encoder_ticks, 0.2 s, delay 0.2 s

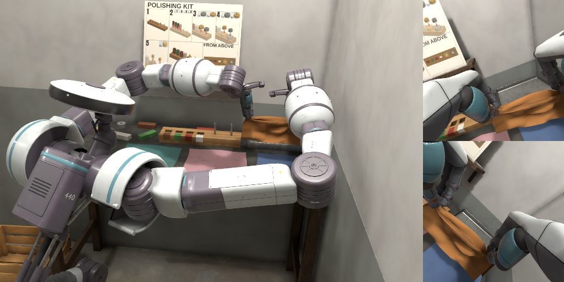R joints -25 113 88 98 87 -60 4, 857 -394 1005, 28 -9 -96, 87 45 21, 0, tips 21 40 153, 30 58 153, 7 57 153. L joints 150 3 -83 92 58 -106 112, 783 -225 1004, 28 -12 -95, -86 -46 -20, 0, tips 21 -49 153, 30 -65 155, 5 -65 153. Torso joints 167. Base. Camera -586 -867 1582, 78 46 -43, 52 -85 3
1766,3333,3055,3158,3035,1365,2088,0,21,40,153,30,58,153,7,57,153,3759,2086,1104,3095,2708,842,3321,0,21,-49,153,30,-65,155,5,-65,153,167,0,0,2048

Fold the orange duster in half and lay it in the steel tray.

1767,3333,3054,3158,3033,1363,2090,0,24,58,147,29,47,148,7,54,151,3758,2087,1104,3097,2707,843,3322,0,24,-71,144,29,-50,148,6,-62,151,167,-1,0,2049
